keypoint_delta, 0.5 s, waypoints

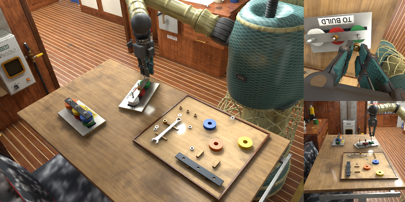R -84 678 1023, 0 100 -1, 70 0 72, 15. Camera 1653, -6 64 76, 100 9 0

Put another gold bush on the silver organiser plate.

R492511510504500505496500500
